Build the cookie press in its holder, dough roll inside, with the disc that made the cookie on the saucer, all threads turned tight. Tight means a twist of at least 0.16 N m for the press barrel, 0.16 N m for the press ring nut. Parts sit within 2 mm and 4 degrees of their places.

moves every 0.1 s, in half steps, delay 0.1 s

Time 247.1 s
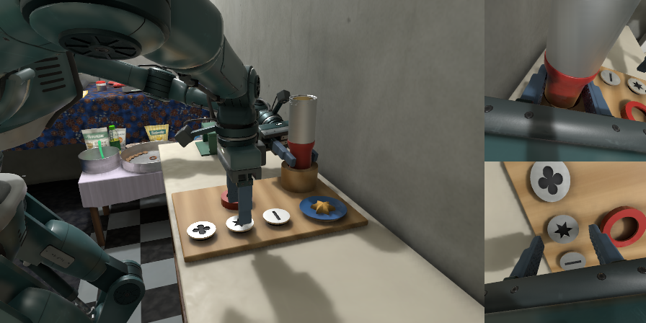C523 R498582376500600500472500596066e479497310 L533573412543526414411500455047e441543487

hold
R500502500
R502512499
R502522496
R502524496
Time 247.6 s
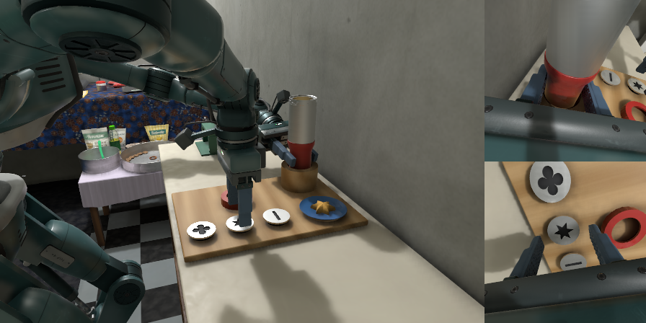C523 R498583376500600500472500596066e479498310 L533573412543526414411500455047e441543487

R501522497e503516501
R500516500e501518494
R501508502e500516493
Re501510497
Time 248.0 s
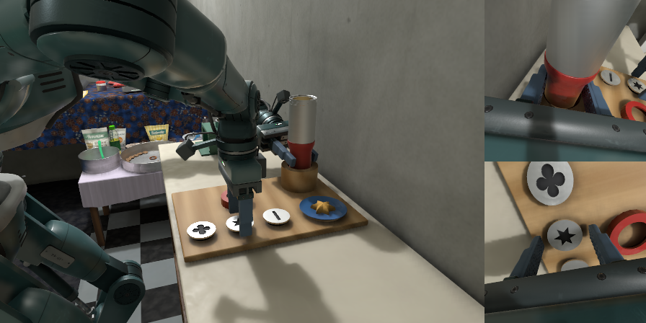C523 R498587375500600500472500596066e479501309 L533573412543526414411500455047e441543487

hold
hold
R500500500500500500481
hold
hold
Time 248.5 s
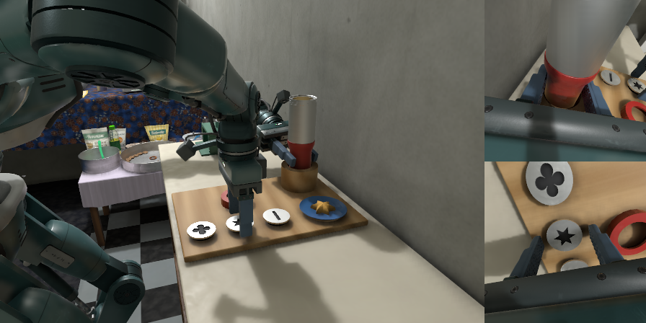C523 R498587375500600500472500596066e479502309 L533573412543526414411500455047e441543487

hold
hold
R500500500500500500497
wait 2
R500474500
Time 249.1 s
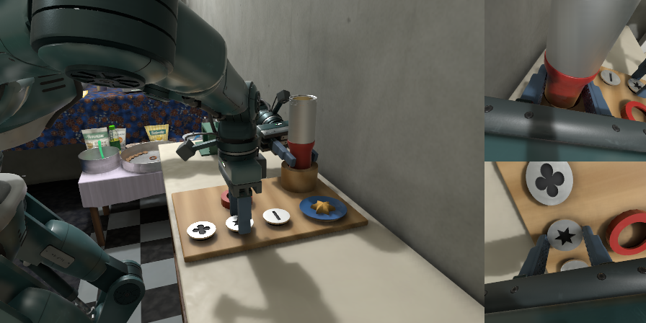C523 R498587375500600500472500596049e479502309 L533573412543526414411500455047e441543487

R501444502
R507416507
R512400514
R521394524e496456512
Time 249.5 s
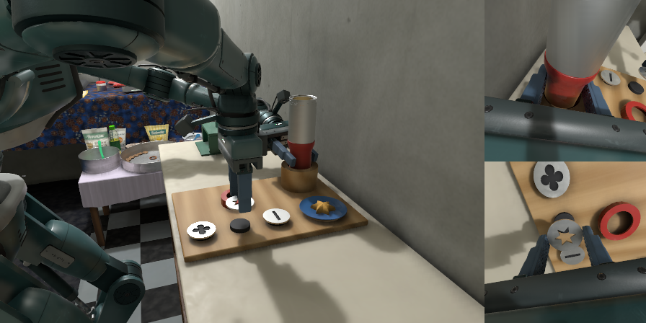C523 R499574376500600500472500596049e478498308 L533573412543526414411500455047e441543487

R526400535e504454531
R536406546e509456547
R541412554
R548424562500498500500
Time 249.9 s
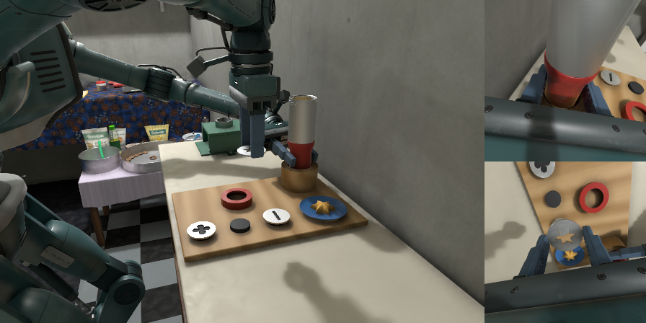C523 R506553384500600500472500596049e478489313 L533573412543526414411500455047e441543487

R554432570
R557442575
R560450580
R564462582
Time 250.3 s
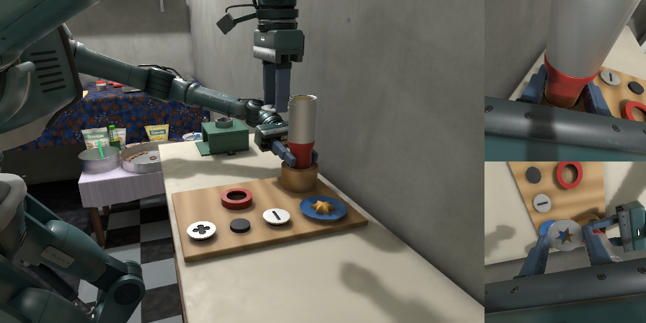C523 R517539399500600500472500596049e482484329 L533573412543526414411500455047e441543487

R565472584
R555488572
R543502553
R526506528
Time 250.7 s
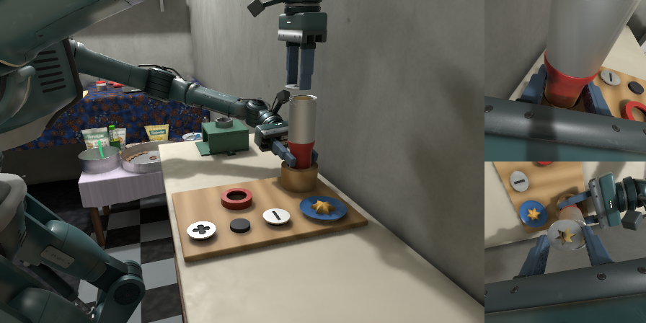C523 R529534414499600500471500596049e485485352 L533573412543526414411500455047e441543487

R511504509
hold
hold
R502510499
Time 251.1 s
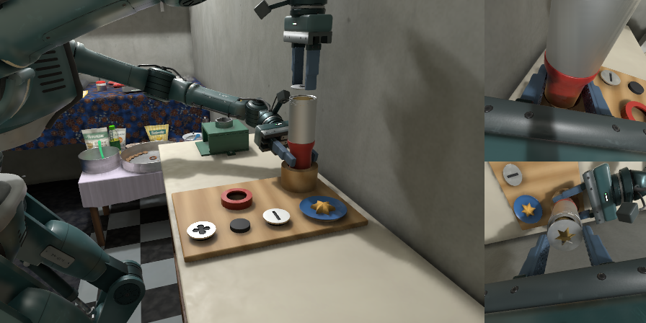C523 R532535416500600500472500596049e485487358 L533573412543526414411500455047e441543487

R502520499e502502496
R502524499e502502499
R500518500
R500510500
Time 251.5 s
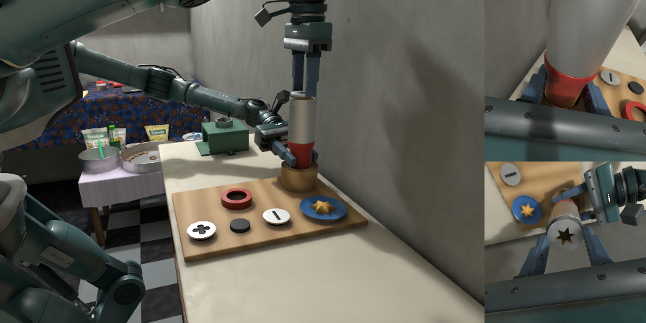C523 R532538416500600500472500596049e485487358 L533573412543526414411500455047e441543487

R500506500
hold
hold
hold
R502502499500500500510
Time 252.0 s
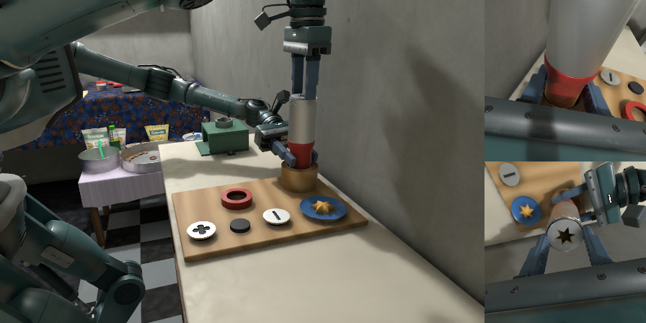C523 R532539416500600500472500596049e485488357 L533573412543526414411500455047e441543487

hold
hold
R501500502
hold
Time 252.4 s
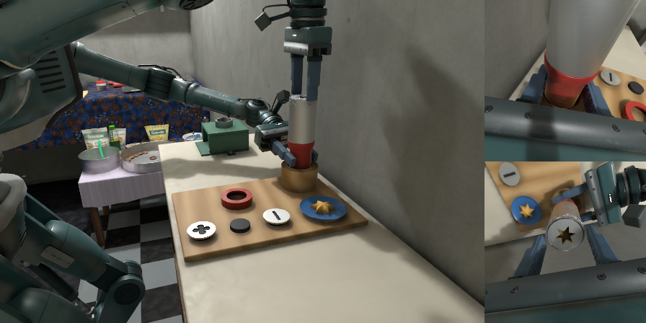C523 R532540416500600500472500596059e485488357 L533573412543526414411500455047e441543487

hold
hold
R488488493500492500522
R476484485500486500500
R457506476500482500500
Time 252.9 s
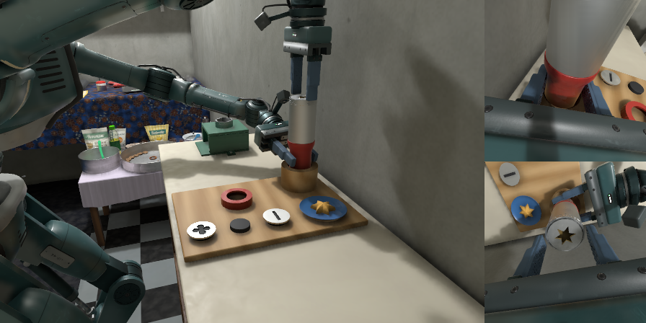C523 R531539416500600500470500595063e485487356 L533573412543526414411500455047e441543487

R443542468500482500500
R439564466500482500500
R442570467499482503500
R441572470499482503500
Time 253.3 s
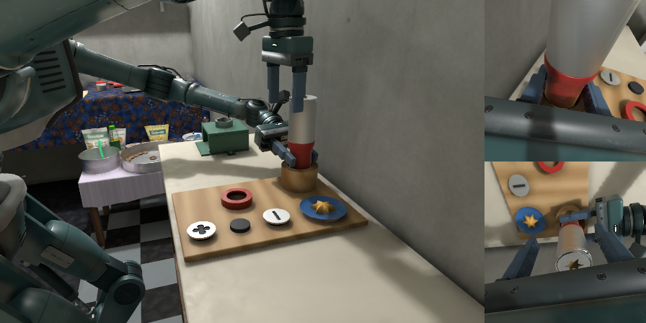C523 R520545410501600500458500591081e486487343 L533573412543526414411500455047e441543487

R444572470500482500500
R444576470500482500500e501518461
R447576471500482500500
R448576472500482500500
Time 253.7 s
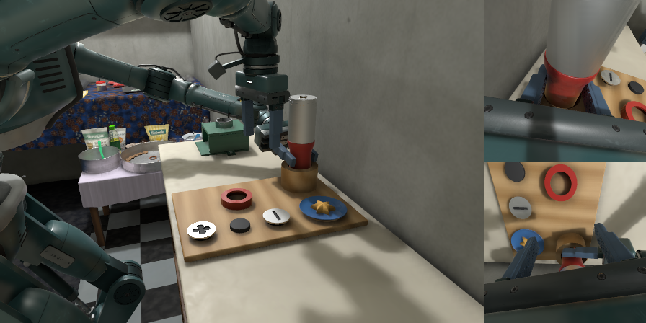C523 R508561404501600500446500584081e486491334 L533573412543526414411500455047e441543487

R452576472501482502500
R461568478499482503500
R474554486498484501500
R487532494500490500500
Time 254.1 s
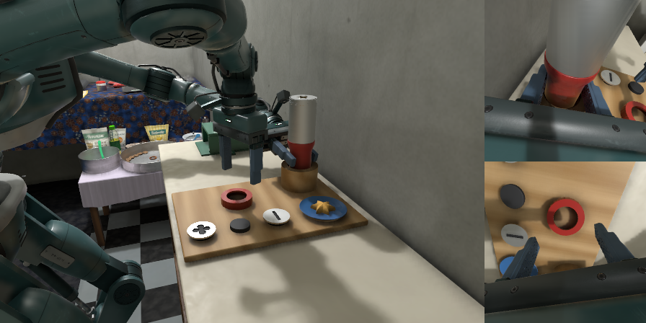C523 R498576399500600500435500576081e486497329 L533573412543526414411500455047e441543487

hold
hold
hold
R503516501
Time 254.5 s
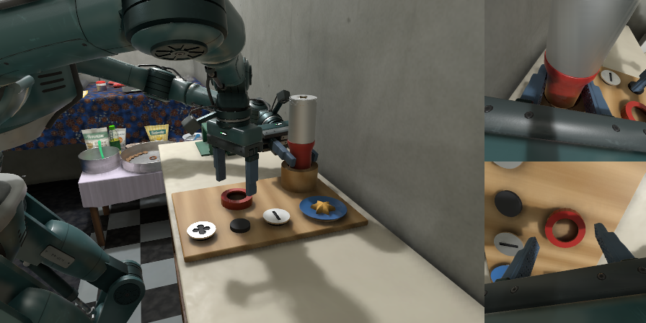C523 R496580398500600500432500573081e487499328 L533573412543526414411500455047e441543487

R504532502
R502538503e506514516
R501532502
R500522500
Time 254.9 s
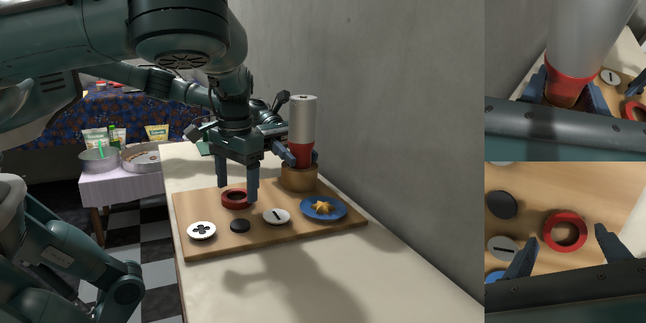C523 R497585399500600500432500573081e487502330 L533573412543526414411500455047e441543487

R500512500
R500504500
hold
hold
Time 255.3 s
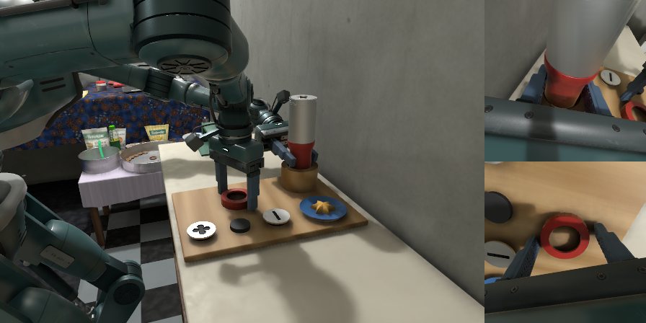C523 R497589399500600500432500573081e488503331 L533573412543526414411500455047e441543487

R502500499500500500479
hold
R501500502
hold
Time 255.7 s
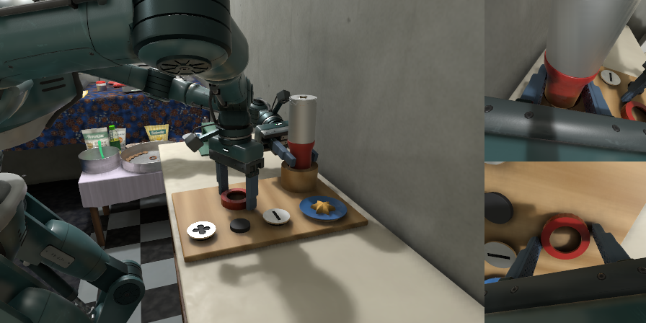C523 R497589398500600500432500573070e488503330 L533573412543526414411500455047e441543487

hold
hold
R500500500500500500494
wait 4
R502474499
R502444499
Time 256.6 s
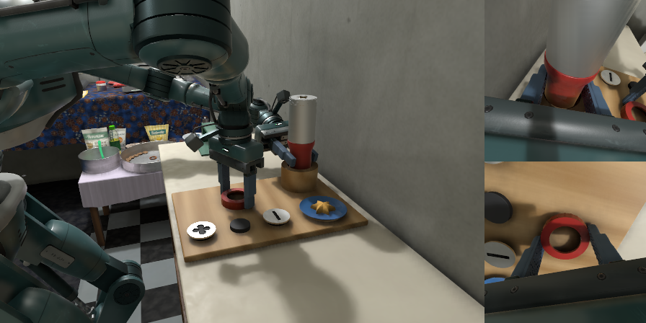C523 R497589399500600500432500573064e488503331 L533573412543526414411500455047e441543487

R504416502
R508402504
R514394507e487450494
R521394510e487450502
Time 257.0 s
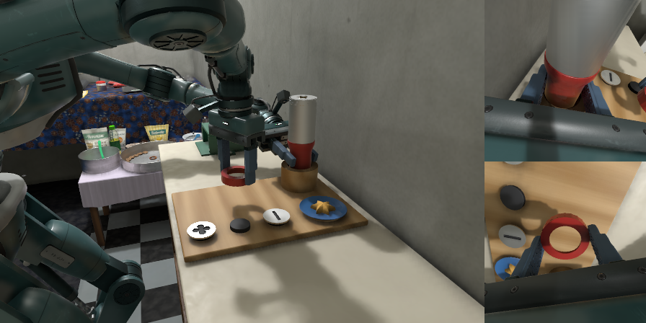C523 R498573399500600501432500573064e486496328 L533573412543526414411500455047e441543487

R527398516e489456512
R535400520
R545406525
R553414529
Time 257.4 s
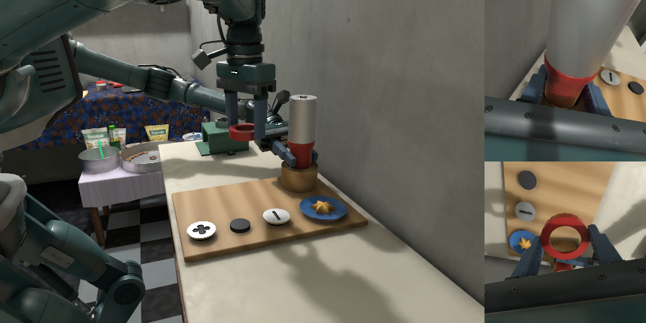C523 R503551402500600501432500573064e483487330 L533573412543526414411500455047e441543487

R565422536
R574434542
R584456547500498500500
R586480546e501506595
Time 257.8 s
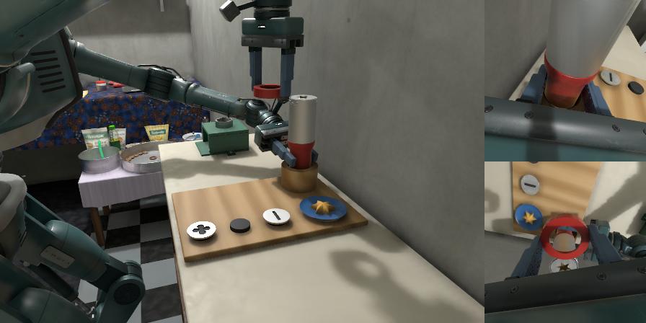C523 R516534409500600500432499573064e484483341 L533573412543526414411500455047e441543487

R570512537
R547532524
R524530511
hold
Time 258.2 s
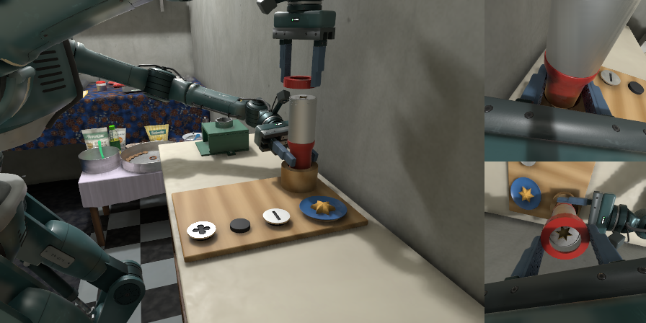C523 R530534416499600500431499573064e485486357 L533573412543526414411500455047e441543487

R503502501
hold
hold
R500508500
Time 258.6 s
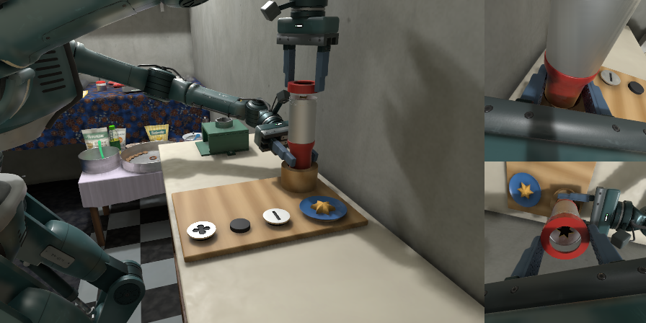C523 R532536416500600500431500573064e485487358 L533573412543526414411500455047e441543487

R498516501
R500518500
R500514500
R502512499
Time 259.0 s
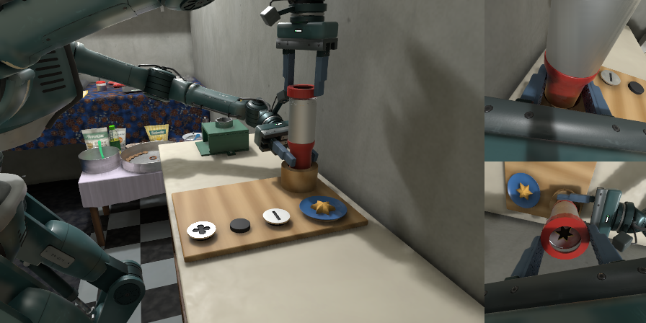C523 R532538416500600500431500573064e485488358 L533573412543526414411500455047e441543487

R502512499
R500510500
R500506500500508500500
R500504500500544500500
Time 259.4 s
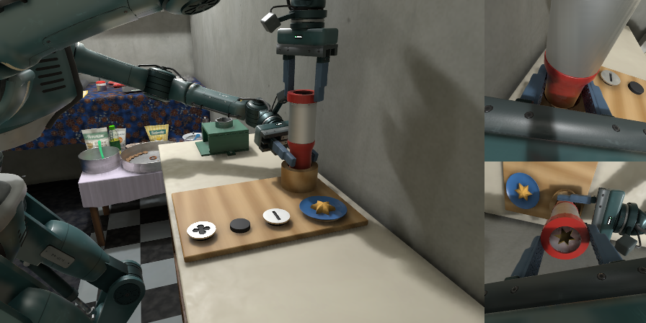C523 R532540416500600500431500573064e486489357 L533573412543526414411500455047e441543487

R500504500500586500500
R500504500500606500500
R500504500498612501500
R500504500498612501500e496488505
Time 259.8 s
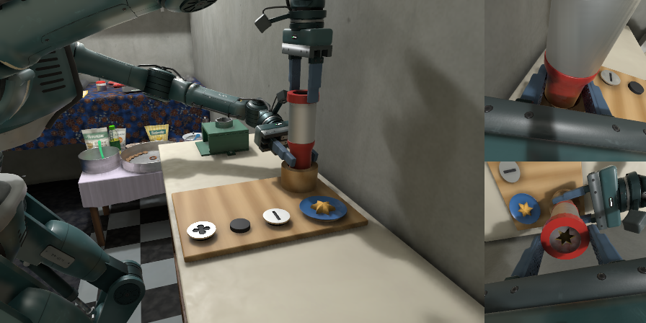C523 R532540416500600500475500597064e486488357 L533573412543526414411500455047e441543487

R500504500498612501500
R499504498498614501500
R499504498498612501500
R499504498498610501500
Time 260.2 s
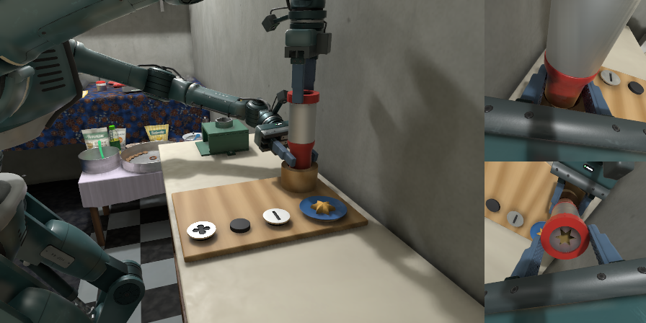C523 R532540416500600501553499585064e485486357 L533573412543526414411500455047e441543487

R499504498498612501500e494486509
R499504498498612501500
R500504500498604501500
R500504500498566501500
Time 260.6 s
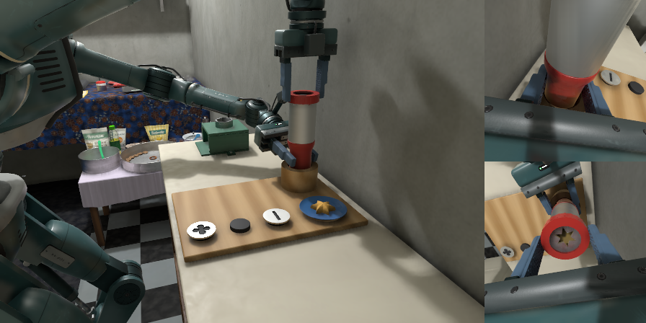C523 R532540416501600501598499521064e484483358 L533573412543526414411500455047e441543487

R499504498499526503500
R499504498
hold
R500504500498492501510
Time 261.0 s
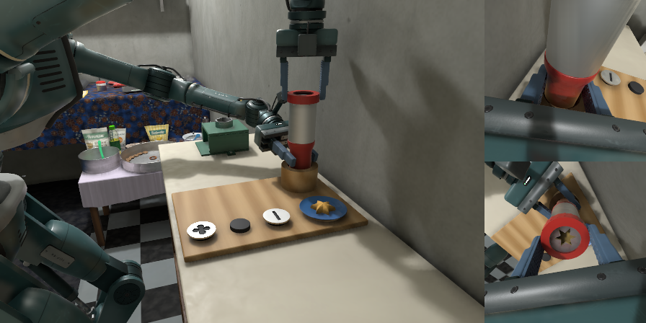C523 R532540416501600501600499492064e483483358 L533573412543526414411500455047e441543487

R500504500498456501508
R500504500499414503500
R500500500501392502500
R500500500500388500500e503508498
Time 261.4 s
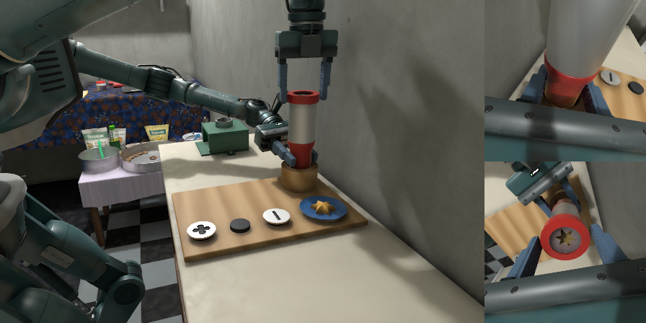C523 R532541416500600500598500522072e484484358 L533573412543526414411500455047e441543487

R498498501500388500500
R500498500500390500500
R500500500501388502500
R501500502501390502500
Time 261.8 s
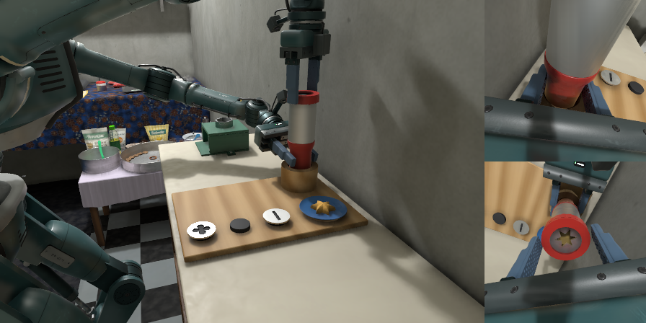C523 R531541416500600500552500586072e485486357 L533573412543526414411500455047e441543487

R501500502500390500500e501504502
R500500500500390500500
R500500500502388499500
R502500499500404500488
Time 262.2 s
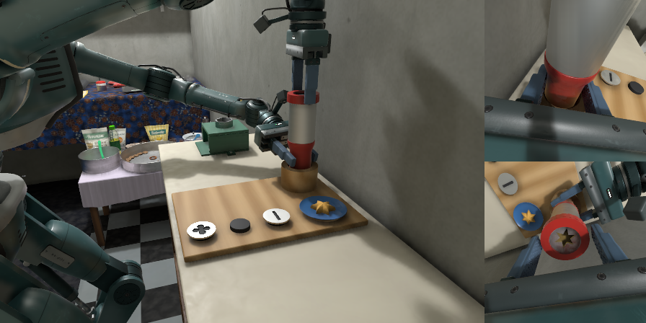C523 R531541416500600500474500597072e485488357 L533573412543526414411500455047e441543487

R500500500500478500500
R501500502500560500500
R500502500500602500500
R500502500500610500500e495486503
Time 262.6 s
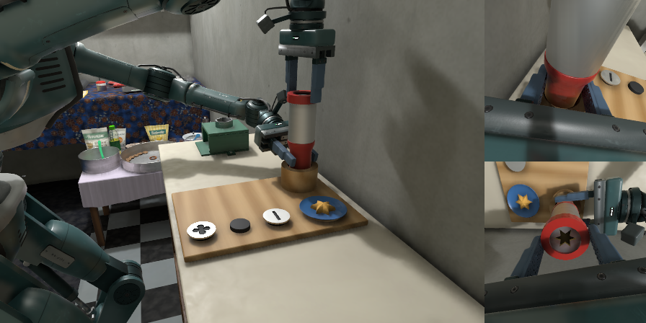C523 R532541416500600500457500590064e486489357 L533573412543526414411500455047e441543487

R500502500500612500494
R500502500500612500500
R500502500500610500500
R500502500498612501500
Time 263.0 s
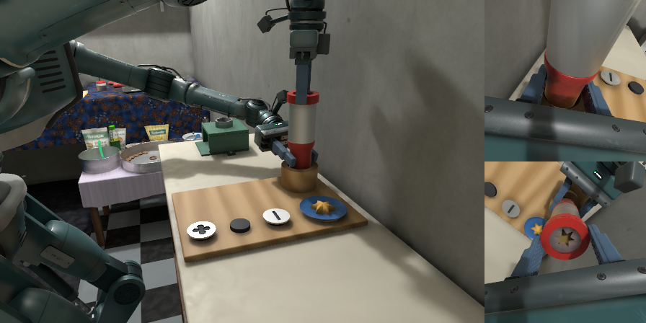C523 R532541416500600500535500594064e485486357 L533573412543526414411500455047e441543487

R500502500498612501500
R500502500498610501500e494486506
R500502500498612501500
R500502500498598501510
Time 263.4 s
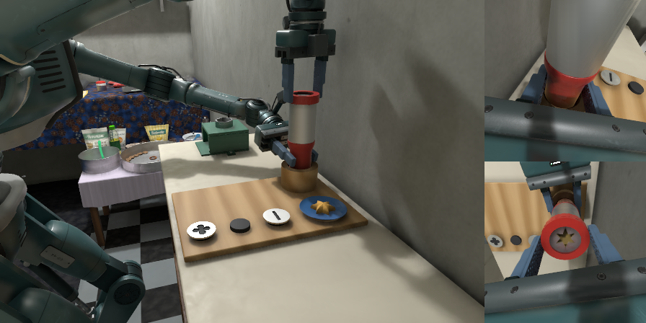C523 R532541416500600500591500541064e484484358 L533573412543526414411500455047e441543487

R499502498498522501508
R500500500500440500500
R500500500500398500500
R502500499500390500500
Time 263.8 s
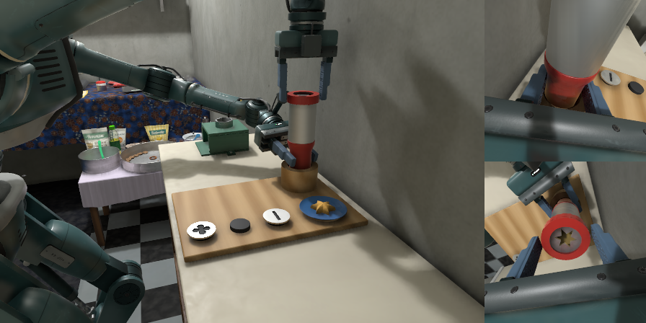C523 R532541416500600500597500522072e484484358 L533573412543526414411500455047e441543487

R500500500501388502500e502510496
R500500500501390502500
R500500500502390499500
R503500501502388499500
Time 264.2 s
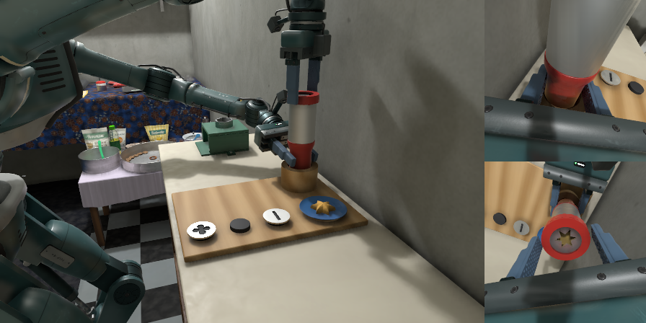C523 R531541416500600500552500585072e485486358 L533573412543526414411500455047e441543487

R502500499500388500500e502506499
R500500500500390500500
R498500501500388500500
R500502500500404500488
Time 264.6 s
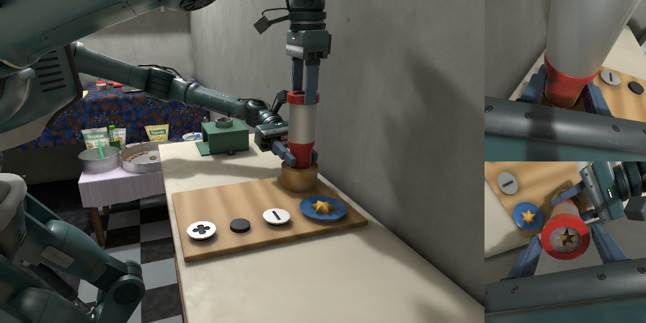C523 R532541416500600500474500597072e486488357 L533573412543526414411500455047e441543487

R503500501500480500500
R500500500500560500500
R500500500500602500500e496488501
R500500500500610500500
